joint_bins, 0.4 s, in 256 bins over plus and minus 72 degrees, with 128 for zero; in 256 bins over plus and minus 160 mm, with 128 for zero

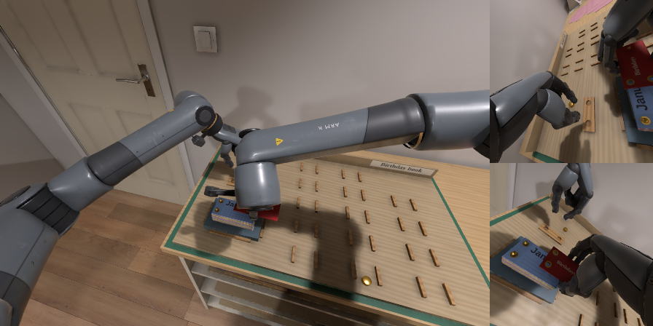R joints 98 49 -92 118 -118 81 -72, 456 -20 102, -1 0 -100, 97 -24 -1, 51, tips 16 13 123, 27 81 125, 6 81 124, -14 43 56. L joints 55 43 -43 97 83 -70 -21, 603 43 122, 0 0 -100, -28 96 0, 7, tips 17 -29 123, 25 -63 125, 6 -44 75, -13 -40 67. Torso joints 618. Base. Camera 133 3 558, 73 2 -68, 3 -100 0

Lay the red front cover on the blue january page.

128 109 131 112 129 131 130 97 128 128 128 128 128 128 128 128 128 128 128 128 128 128 128 128 128 128 128 20 128 128 128 128 128 128 128 128 128 128 128 128 128 128 128 128
